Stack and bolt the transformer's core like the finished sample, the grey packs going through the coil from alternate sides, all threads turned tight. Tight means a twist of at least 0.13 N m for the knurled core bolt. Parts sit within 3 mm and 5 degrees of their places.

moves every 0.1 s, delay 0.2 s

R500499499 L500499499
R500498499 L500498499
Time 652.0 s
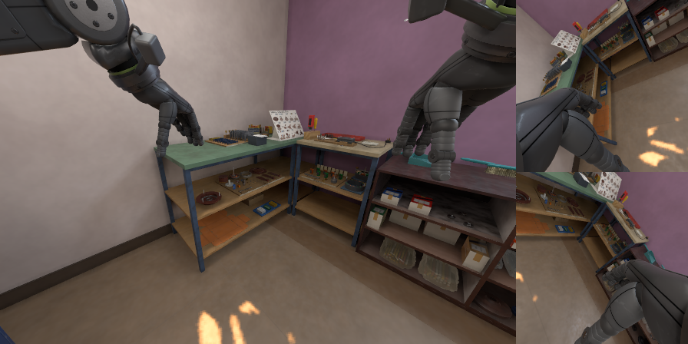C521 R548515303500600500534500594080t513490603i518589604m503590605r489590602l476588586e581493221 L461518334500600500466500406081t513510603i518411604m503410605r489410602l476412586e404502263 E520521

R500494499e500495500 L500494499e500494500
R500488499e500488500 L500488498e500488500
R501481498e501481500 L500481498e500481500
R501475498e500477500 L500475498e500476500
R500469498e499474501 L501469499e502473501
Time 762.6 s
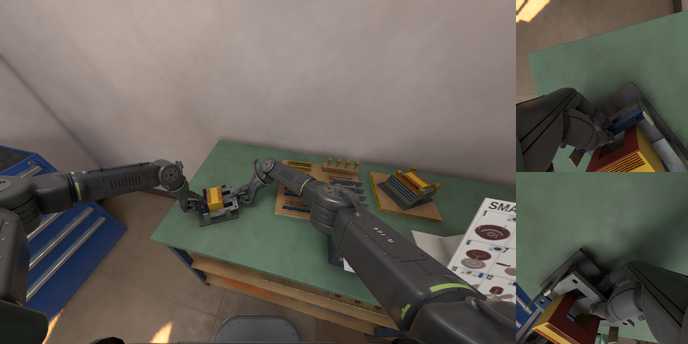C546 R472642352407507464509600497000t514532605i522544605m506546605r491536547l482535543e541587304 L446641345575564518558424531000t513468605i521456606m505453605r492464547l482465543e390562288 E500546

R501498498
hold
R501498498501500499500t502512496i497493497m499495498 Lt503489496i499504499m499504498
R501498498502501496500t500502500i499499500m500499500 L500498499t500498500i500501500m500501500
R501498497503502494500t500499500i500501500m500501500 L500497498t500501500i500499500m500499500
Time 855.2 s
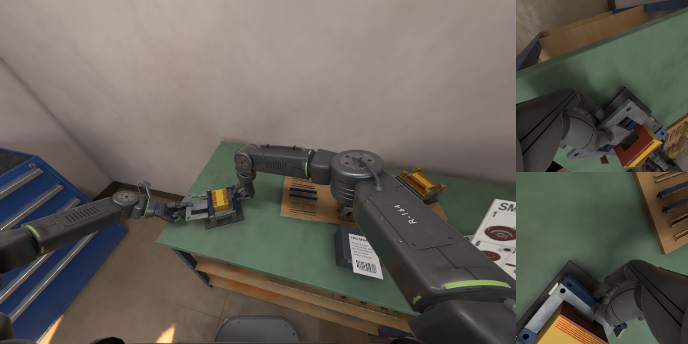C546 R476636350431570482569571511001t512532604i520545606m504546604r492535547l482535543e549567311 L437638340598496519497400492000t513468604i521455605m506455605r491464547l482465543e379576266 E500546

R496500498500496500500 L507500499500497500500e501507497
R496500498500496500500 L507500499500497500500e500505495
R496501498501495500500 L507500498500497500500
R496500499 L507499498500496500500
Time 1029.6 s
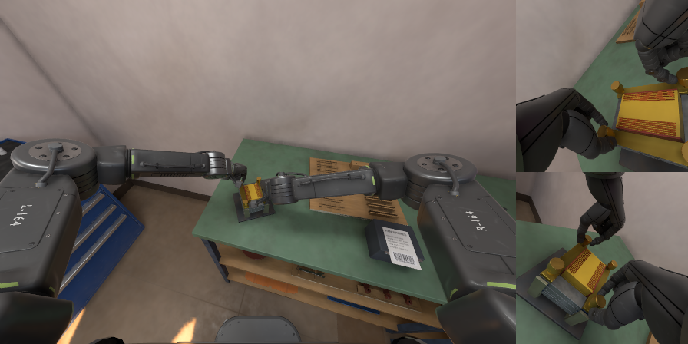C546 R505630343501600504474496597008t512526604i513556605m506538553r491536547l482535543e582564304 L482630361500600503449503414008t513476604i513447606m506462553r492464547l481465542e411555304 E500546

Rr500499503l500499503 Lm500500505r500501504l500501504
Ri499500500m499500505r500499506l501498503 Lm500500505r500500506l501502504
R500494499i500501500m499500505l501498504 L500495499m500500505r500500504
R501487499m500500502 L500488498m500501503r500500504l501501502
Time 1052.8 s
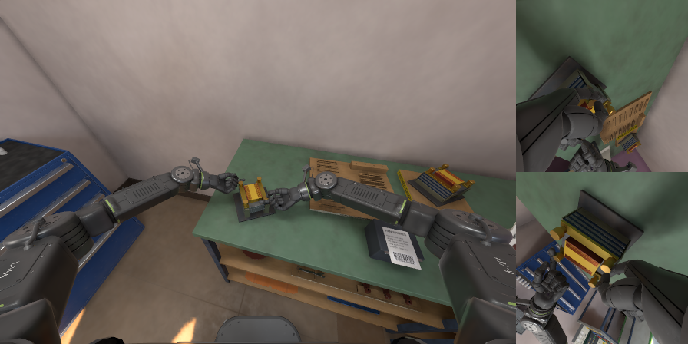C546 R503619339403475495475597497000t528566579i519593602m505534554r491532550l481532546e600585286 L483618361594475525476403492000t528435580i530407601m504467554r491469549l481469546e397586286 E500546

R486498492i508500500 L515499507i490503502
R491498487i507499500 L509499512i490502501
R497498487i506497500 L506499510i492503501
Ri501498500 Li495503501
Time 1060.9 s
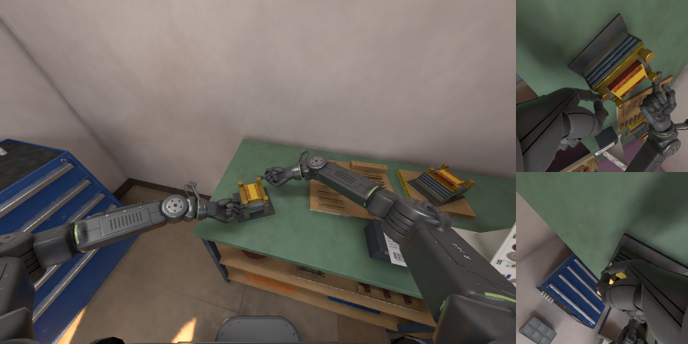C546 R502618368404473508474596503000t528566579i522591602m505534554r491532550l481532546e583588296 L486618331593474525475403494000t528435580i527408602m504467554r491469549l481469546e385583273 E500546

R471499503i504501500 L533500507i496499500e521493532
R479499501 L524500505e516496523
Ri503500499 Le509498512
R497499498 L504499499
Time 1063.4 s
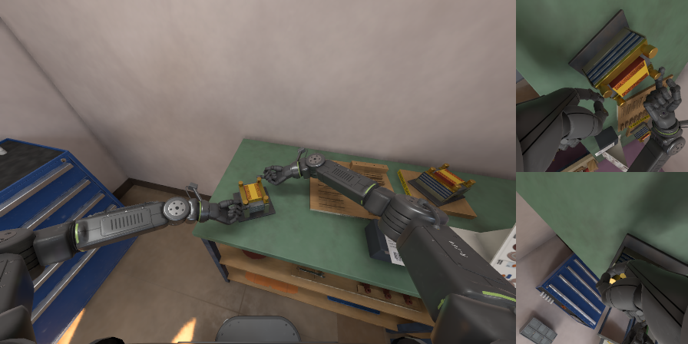C546 R501618369404474509474597502000t528566579i518592602m505534554r491532550l481532546e581587297 L489618331593474525475403494000t528435580i528406601m504467554r491469549l481469546e386582275 E500546

R488499484i504501499 L508499515
R501499484 L495499511
R508499486i502501499 L488499503
R513500489i499501500 L482498500
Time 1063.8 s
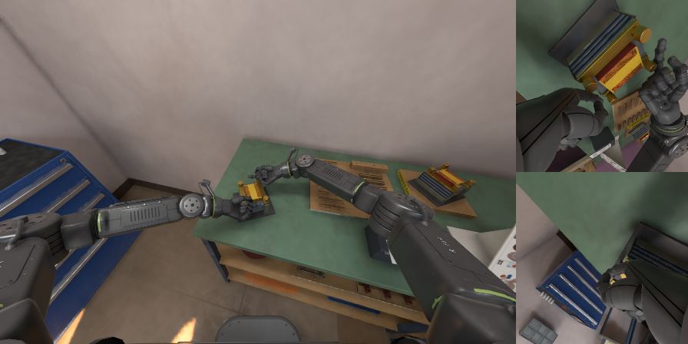C546 R493618369404474509474597502000t528566579i519592602m505534554r491532550l481532546e577587299 L497618334593474525475403493000t528435580i525407602m504467554r491469549l481469546e391582282 E500546

R515501490i498500500 L479498498i503500499
R515501492i495500501 L477499498i505499499
R514500493i494499501 L478499498i506499499
R515500494i492499501 L479499498i507498499
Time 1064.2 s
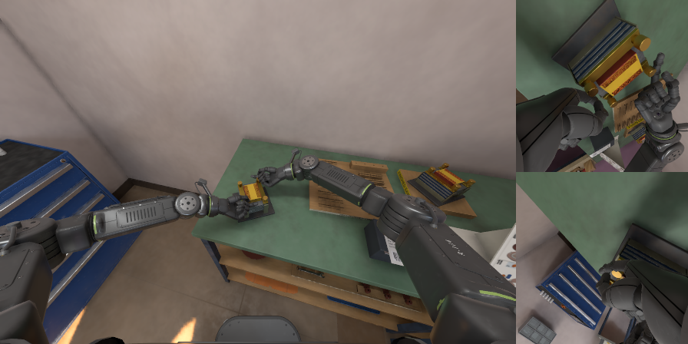C546 R496618366404474508474596504000t528566579i531593601m505534554r491532550l481532546e581587297 L493618335593474526475403495000t528435580i520409603m504467554r491469549l481469546e388583279 E500546

R516500496i491498501 L481499496i508498499
R513500504i490498501 L487499490i509498499
R506500512i490498501 L496499485i509498499
R493500513 L510499489
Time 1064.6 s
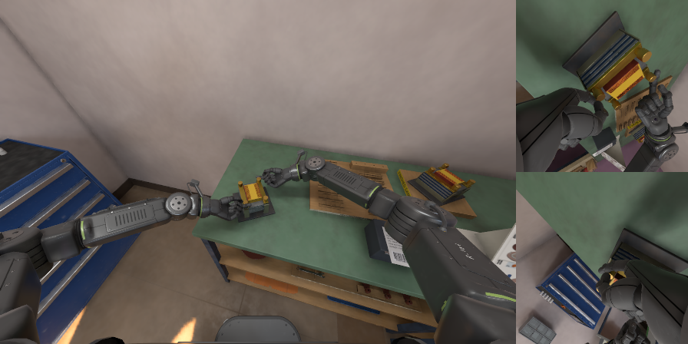C546 R501618365404474509474596504000t528566579i530593601m505534554r491532550l481532546e584587295 L487618334593474525475403495000t528435580i520408602m504467554r491469549l481469546e385583275 E500546

R481500509i493498501 L523500497i504499499
R472500505i500501500 L532499504i499500500
R471499501i503501500 L533500508i496501501
R478499493i505501500 L522499512
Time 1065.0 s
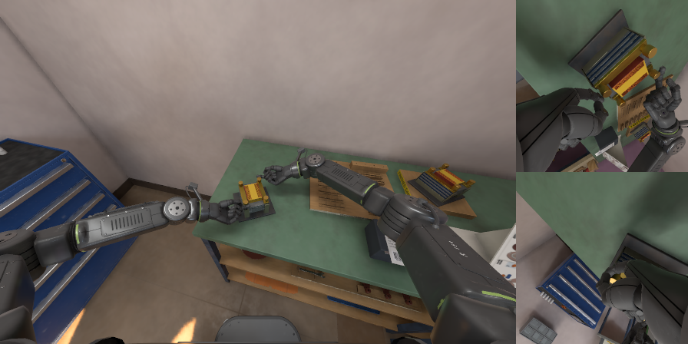C546 R501618369404474509474597502000t528566579i520591602m505534554r491532550l481532546e580587298 L489618331593474525475403494000t528435580i528407601m504467554r491469549l481469546e386582275 E500546

R488499484 L508499515
R501499484e513498495 L494499511
R509499488 L487499504
R513499490i497500500 L482498500
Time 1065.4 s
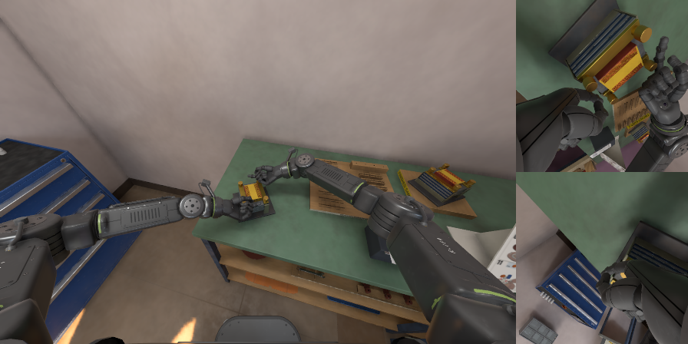C546 R492618368404474509474597502000t528566579i525592602m505534554r491532550l481532546e577588298 L497618335593474525475403493000t528435580i524407602m504467554r491469549l481469546e391582282 E500546

R514499491i495499500 L479498498
R514500493i493499501 L478499498i505499499
R515500494i492499501 L478499498i506499499
R516500494i491499501 L479499498i507500499
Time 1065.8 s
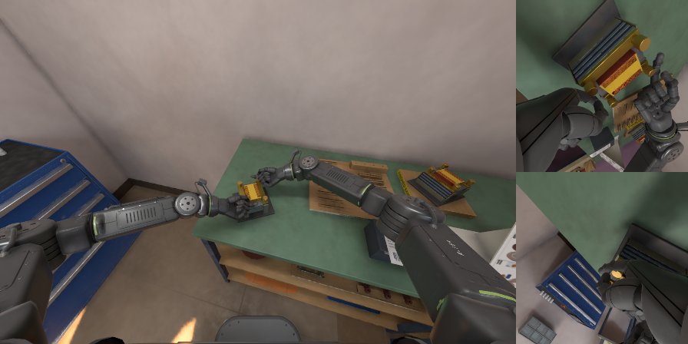C546 R496618366404474508474596504000t528566579i531593601m505534554r491532550l481532546e580587297 L492618335593474526475403495000t528435580i520408602m504467554r491469549l481469546e388583279 E500546

R516500495i490499501 L480499496i508499499
R513500503i490498501 L487499490
R506501512i490498502 L496499485i509500500
R494500513i491498501 L510499489i507500500
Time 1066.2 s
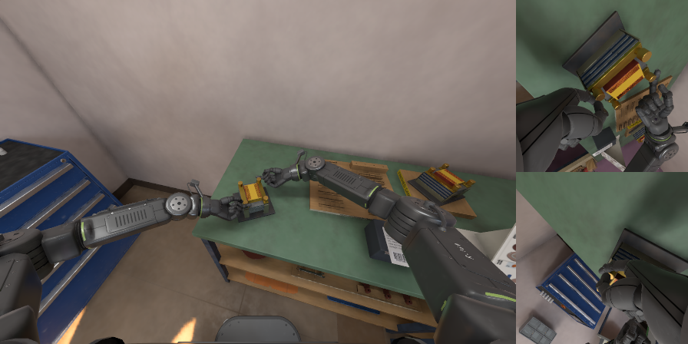C546 R501618365404473509474596504000t528566579i530593601m505534554r491532550l481532546e584587295 L487618334593474525475403495000t528435580i520409602m504467554r491469549l481469546e386584274 E500546

R481500509i492499501 L523499497i504500500
R473499505i500501500 L532499504i499499500
R471499502i504501499 L533499507i497499500
R479499501i505501499 L524500505i496500500
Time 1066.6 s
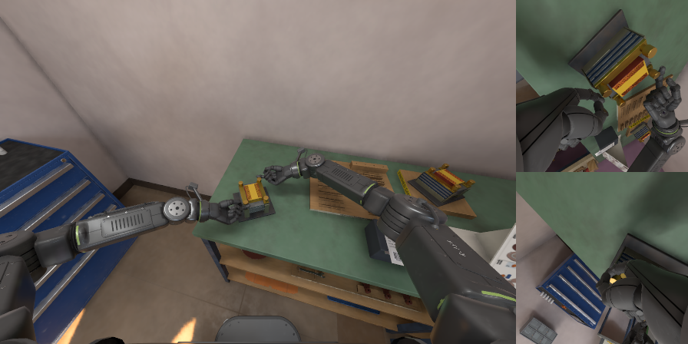C546 R500618369404474509474596502000t528566579i519591603m505534554r491532550l481532546e580587298 L489618331593474525475403494000t528435580i528408602m504467554r491469549l481469546e386583275 E500546

Ri504501499
hold
Ri501500500 L501499498
hold
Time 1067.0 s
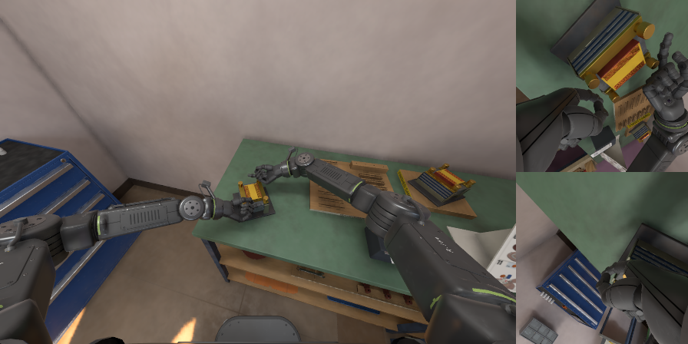C546 R492618370404474509474597502000t528566579i523592602m505534554r491532550l481532546e575588299 L497618333593474525475403493000t528435580i525408602m504467554r491469549l481469546e391582282 E500546

hold
R500499491 L499499507
R500499483501500500500 L496499513
R505499482e517498494 L491499511
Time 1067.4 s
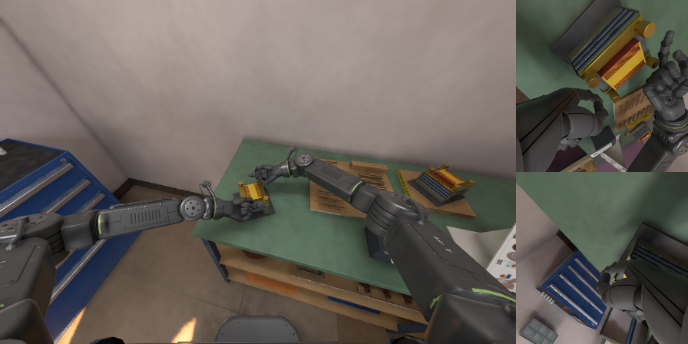C546 R492618370404474509474597502000t528566579i524592602m505534554r491532550l481532546e575588300 L497618333593474525475403493000t528435580i524408602m504467554r491469549l481469546e391582283 E500546

R510499487e514497495 L487499504
R514499490i497500501 L482498500i502500500
R516499491i495500501 L479498498i505499500
R516500493i493499501 L477499497
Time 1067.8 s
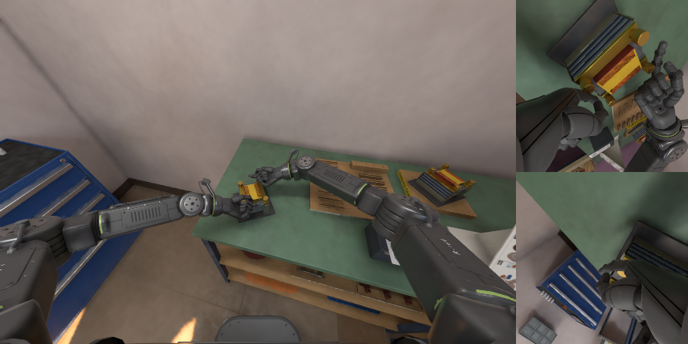C546 R493618366404473508474596504000t528566579i530592601m505534554r491532550l481532546e579588297 L496618335593474525475403495000t528435580i520409602m504467554r491469549l481469546e391584281 E500546

R515500493i492499501 L477499497i507499500
R515501494i491499501 L478499497
R515501495i490499501 L481499496i508499499
R512501504i490498501 L488499490
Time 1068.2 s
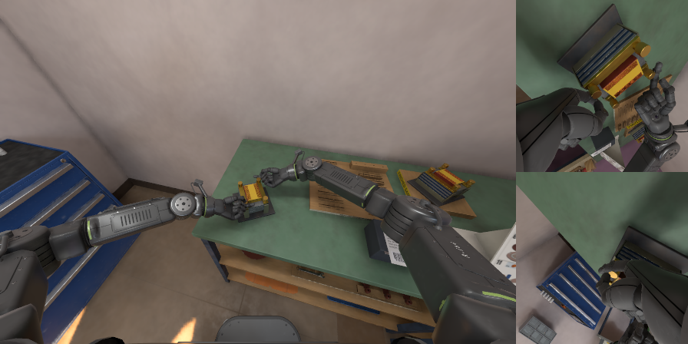C546 R498618366404473508474596505000t528566579i531593601m505534554r491532550l481532546e583587296 L490618335593474525474403495000t528435580i520408602m504467554r491469549l481469546e387584276 E500546

R506500512i490498501 L497499485i509499499e494495495
R493499513i491498501 L511499489e502495507
R481499509i492499500 L523500497e511496520
R472499505i500501500 L532499504i498500500e519497529
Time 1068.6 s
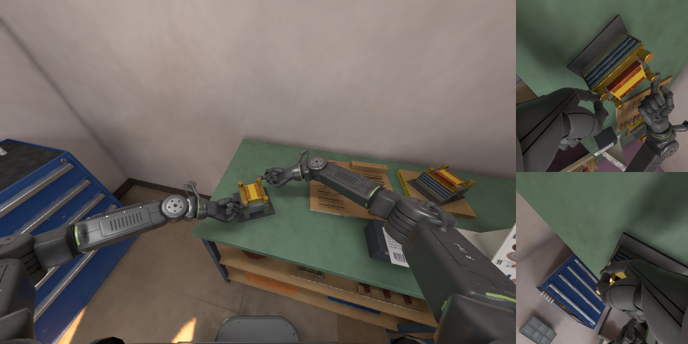C546 R503618367404473509474596504000t528566579i524592602m505534554r491532550l481532546e584587296 L486618332593474525475403494000t528435580i525408602m504467554r491469549l481469546e384584272 E500546

R471500501i504501500 L533500508i496500500e521497530
R478499493 L522499513e517501521
R489499484i504500500 L508499516i498500500e511504511
R501499484 L495499511e502506499
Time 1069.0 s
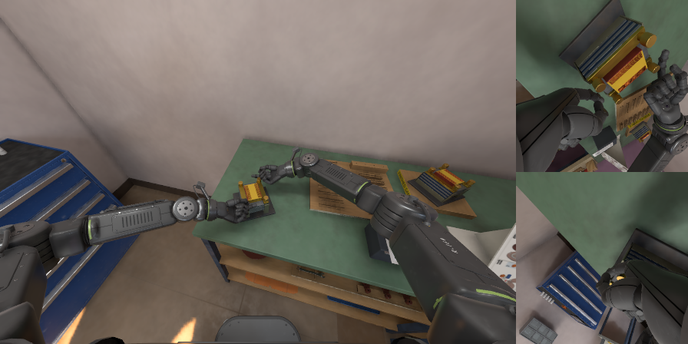C546 R495618370404474509474596503000t528566579i520592602m505534554r491532550l481532546e577587299 L494618332593474525475403493000t528435580i527408602m504467554r491469549l481469546e389582280 E500546

R509499487 L488499503e496505492
R513500490i496500500 L482498500501500500500i502500500e492504488
R516500491i493500500 L479498498i503499500
R516500492i492500500 L477498498i505499500
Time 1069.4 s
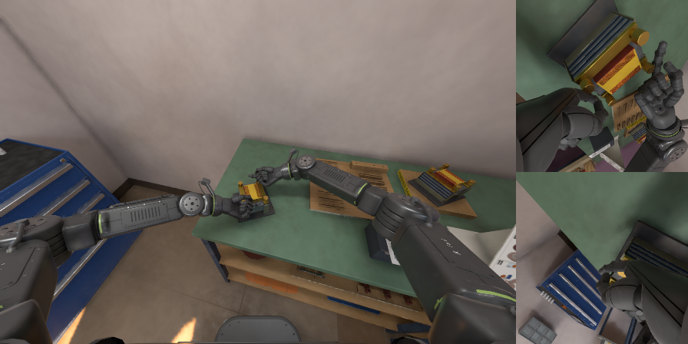C546 R493618366404474508474596504000t528566579i530592602m505534554r491532550l481532546e579588297 L496618335593474525475403495000t528435580i521408602m504467554r491469549l481469546e391583281 E500546

R516500493i491500500 L478499497i506499500
R517501494 L479499497i507500500
R517501495i490500501 L481499496
R513501503i489499501 L487499490i508499499
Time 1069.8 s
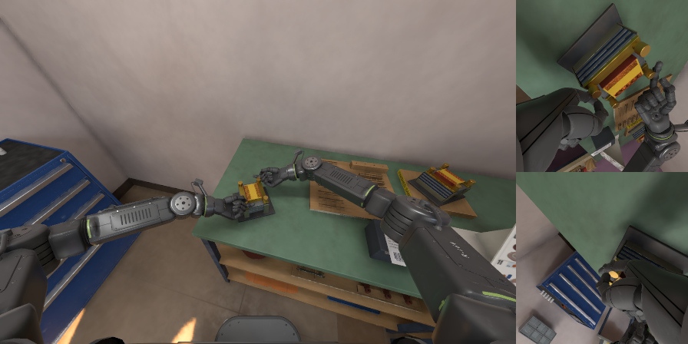C546 R498618365404473508474596505000t528566579i530592601m505534554r491532550l481532546e583588296 L490618334593474525474404495000t528435580i520408602m504467554r491469549l481469546e387584276 E500546

R508500511 L494499484i509499499
R504500511i490499501 L499499485
R503499507 Li504500500
Ri499500500 Li498501500
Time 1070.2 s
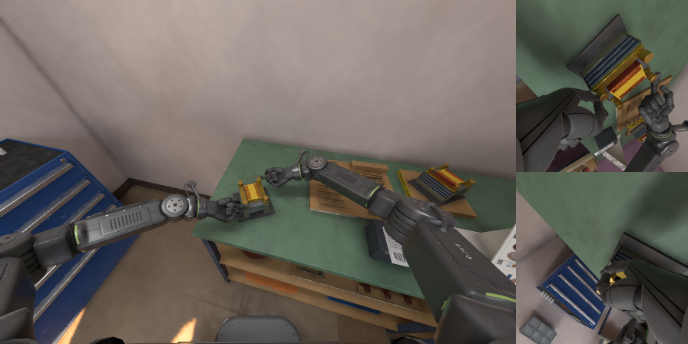C546 R502618366404473509474596504000t528566579i526592602m505534554r491532550l481532546e584588295 L486618333593474525474403495000t528435580i523408602m504467554r491469549l481469546e384583273 E500546

Ri504500500 Li496501500
Ri505501500
Ri505501500
R504499499 L496499497
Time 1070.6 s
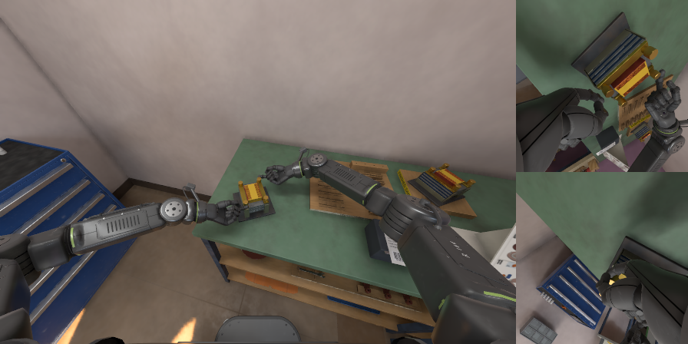C546 R503618369404474509474597503000t528566579i520592602m505534554r491532550l481532546e582587297 L486618330593474525475403494000t528435580i526408602m504467554r491469549l481469546e384583272 E500546

R512498499500500499500 L490499494
R517493499 L485493493
R518482499 L485483493
R513476499e511485502 L489476494
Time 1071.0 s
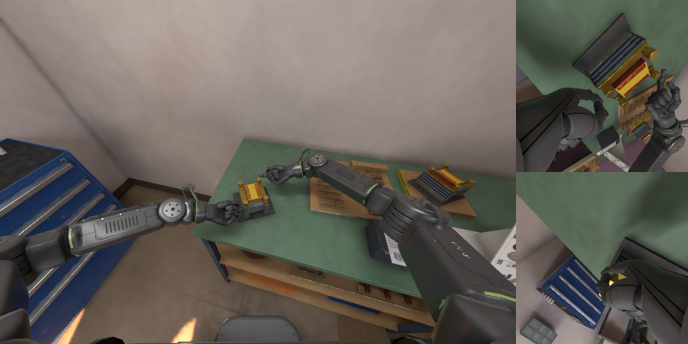C546 R505618369404474509474597503000t528566579i524593602m505534554r491532550l481532546e583587296 L485618329593474525475403494000t528435580i525408601m504467554r491469549l481469546e383582271 E500546

R507475499 L495475496
R503482499 L498482498
R501489499 L500490499
hold
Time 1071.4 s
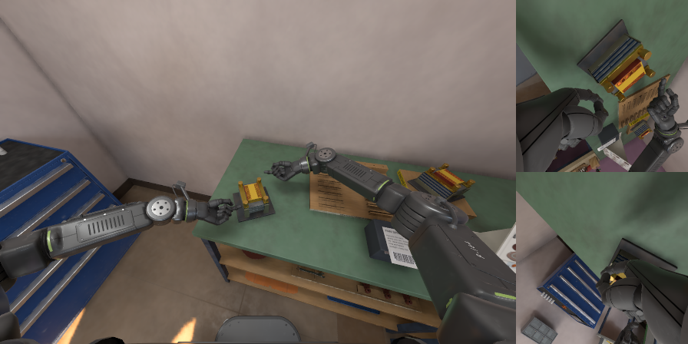C546 R509612369404475509475597503000t528566579i524593602m505534554r491532550l481532546e587583296 L480612328593474525475403494000t528435580i525408601m504467554r491469549l481469546e379578268 E500546

hold
hold
hold
Lt500505506i498500501m500499500
Lt497524520i494501502m501499502r500499501
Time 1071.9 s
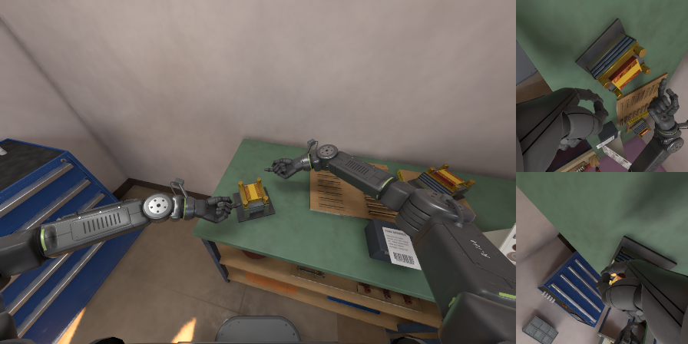C546 R509610369404475509475597503000t528566579i524593602m505534554r491532550l481532546e588582296 L480609327593474525475403494000t528435580i525408601m504467554r491469549l481469546e379577267 E500546

Lt492548526i492502502m501499504r500499503l501499501
Lt487566518i493503502m501498507r500498505
Lt488551506i493503501l501499503
Lt492533497m500498504
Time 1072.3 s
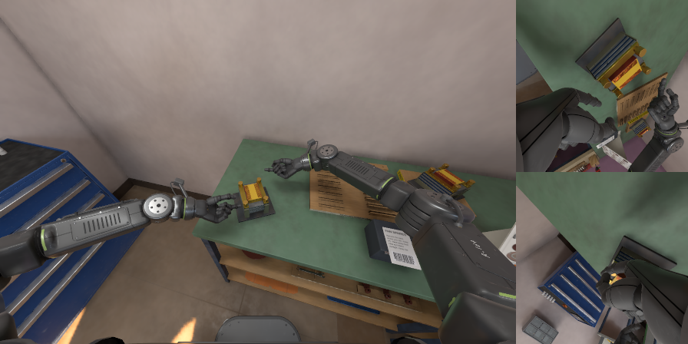C546 R509610369404475509475597503000t528566579i524593602m505534554r491532550l481532546e588582296 L480609327593474525475403494016t523466603i518409603m505466557r491468551l482468547e379577267 E500546

hold
Lr500500501
Ll500499501
Rt500494506i498499500
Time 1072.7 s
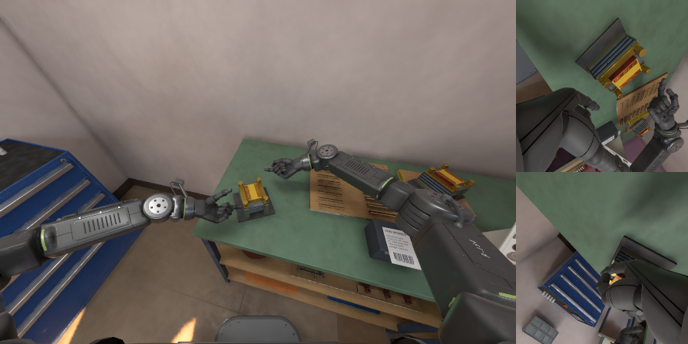C546 R509610369404475509475597503000t528566579i524593602m505534554r491532550l481532546e588582296 L480609327593474525475403494059t513509604i513411604m505464562r491467554l482468549e379577267 E500546

Rt497477519i494498501m500501503r500500501
Rt492448527i492497502m501501504l501500501
Rt488439519i491497501m501502507r500501504
Rt488449507l501501503
Rt491467496m500502504l500501503
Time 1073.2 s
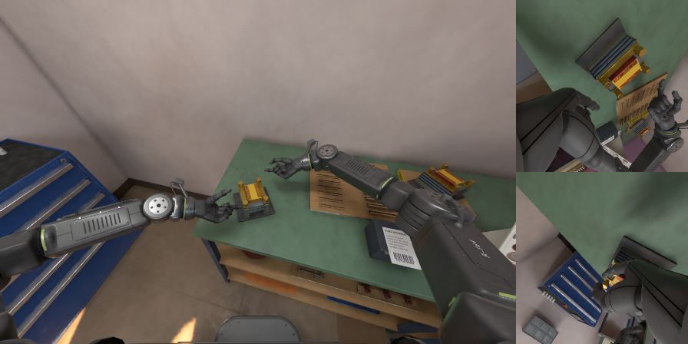C546 R509610369404475509475597503005t525545598i519591603m505534556r491532550l481532546e588582296 L480609327593474525475403494060t513510603i512411604m505463562r491467555l482467550e379577267 E500546

Rt496484496
Rr500500501
Rl501500501
Rr500501501
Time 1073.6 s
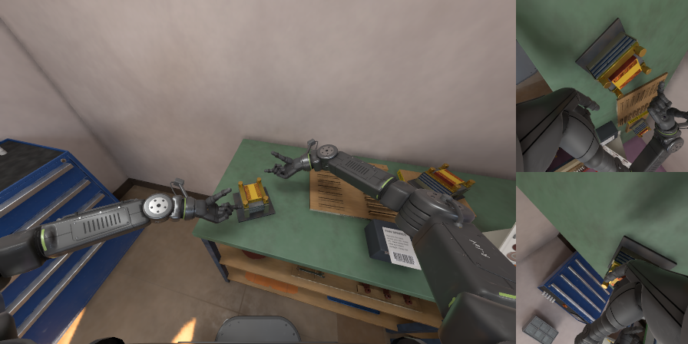C546 R509610369404475509475597503056t514494605i513589604m505536561r491533554l482532549e588582296 L480609327593474525475403494060t513510603i512411604m505463562r491467555l482467550e379577267 E500546

Rr500501501
hold
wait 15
R497499496502500500500t499507502i499493502 L500500498503500501500t499493502i500502501
R494498494505501500500t500513502i500486502 L500500497506500501500t499487501i500507501
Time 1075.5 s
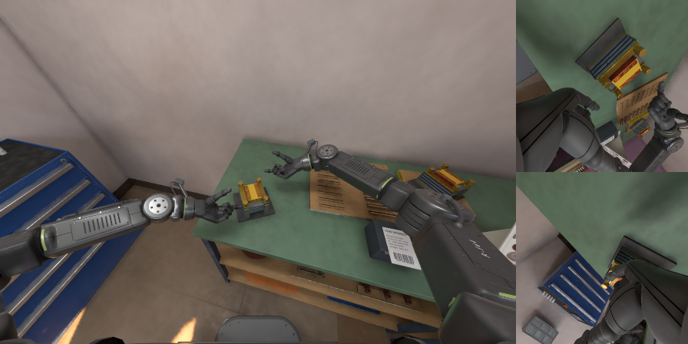C546 R509610369404475509475597503060t513490603i513589604m505537562r492534555l482532550e588582296 L480609327593474525475403494060t513510603i512411604m505463562r491467555l482467550e379577267 E500546

R490496490509503500500t500516501i500483501 L499501495510500502500t500484501i500511501
R487495488512504500500t500512500i500488500 L499501494513501502500i500512501
R484494484516505500500t500510500i500489500 L498503493517501504500t500490500i500513500
R481493482519506501500t500511500i500488500 L497504492520501505500t500488500i500512500
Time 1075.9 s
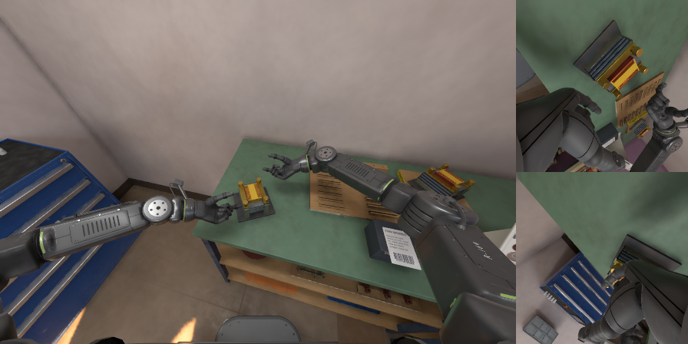C546 R507609367404474509475596509039t513504605i513573605m505537562r492534555l482532550e589582295 L480610327594474523476404486042t513496605i513421605m505463562r491467555l482467550e379577267 E500546

R481493481521506501500t500503500i500498500 L496505491522501506500t500493500i500511500
R482492481522506501500t500508499i500495499m500500499r500500499l500501499 L495504490523502506500i500507500
R484492481523505501500t500501500i500496500m500500501r500500501l500501500 L495505490523503507500t500499500i500505500
R486492482523504501500t500503500m500500501r500500501 L494505490523503507500t500498500i500504500
